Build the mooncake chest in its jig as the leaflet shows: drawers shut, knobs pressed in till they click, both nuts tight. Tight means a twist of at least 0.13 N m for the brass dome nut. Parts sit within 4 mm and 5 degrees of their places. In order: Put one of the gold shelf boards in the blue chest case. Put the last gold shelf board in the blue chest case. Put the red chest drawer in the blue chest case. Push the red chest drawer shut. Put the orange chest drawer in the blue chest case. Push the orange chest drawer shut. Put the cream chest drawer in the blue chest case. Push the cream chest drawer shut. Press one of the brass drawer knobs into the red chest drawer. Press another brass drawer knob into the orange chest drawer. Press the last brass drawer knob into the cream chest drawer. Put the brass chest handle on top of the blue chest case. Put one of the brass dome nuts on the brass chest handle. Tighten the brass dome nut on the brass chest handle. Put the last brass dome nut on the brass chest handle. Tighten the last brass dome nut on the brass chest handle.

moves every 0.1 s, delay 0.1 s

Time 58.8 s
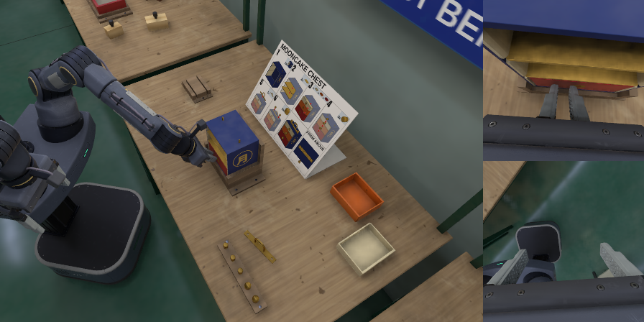C555 R395675340500600500482500402110e318631350 L478740421551581530550500414016e387658442

L458481496500506503500e477469513
L457474512500511506500
L458471525500515509500
L461473532500517511500
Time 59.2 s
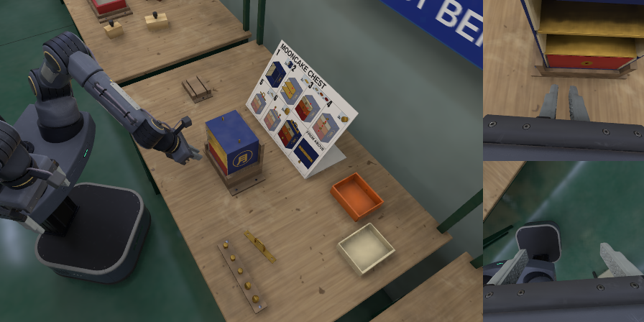C555 R395675340500600500483500402110e318631350 L462732422549584524541503409016e377643453

L465476536500517511500
L466477538501517511500
L467477540501518512500
L467477539501518512500
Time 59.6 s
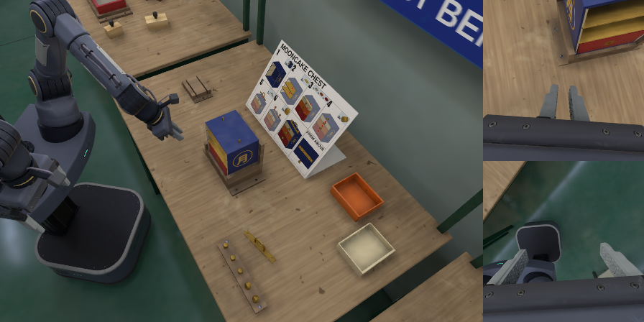C555 R395675340500600500483500402110e318631350 L448723436541590514517508402016e369633475

L467477540500518512500
L467478539500517511500
L468477540500517511500
L467477539501517511500
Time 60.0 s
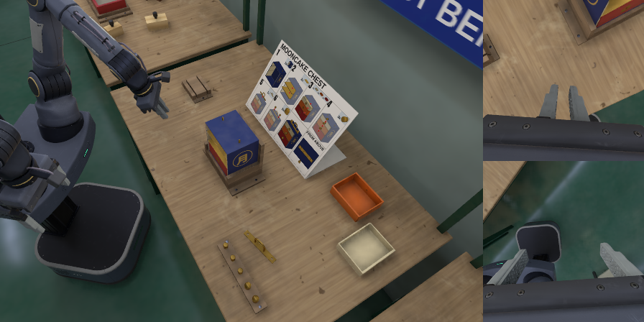C555 R395675340500600500483500402110e318631350 L435713452529595506490509401016e357629494

L467477539501518511500
L467477539501518511500
L467478540500517511500
L467478540500517512500
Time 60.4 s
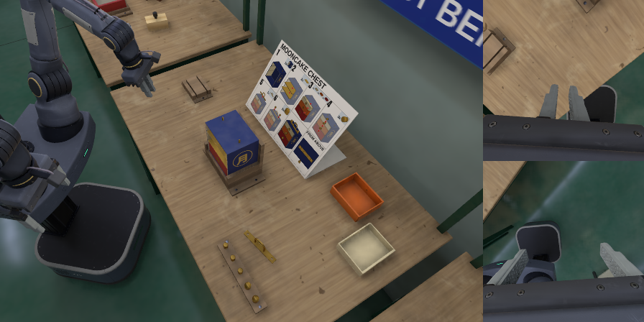C555 R395675340500600500483500402110e318631350 L422704468516599501465507407016e344629505

L468478539501517511500
L470478537501516510500
L480485523500510507500
L491493510
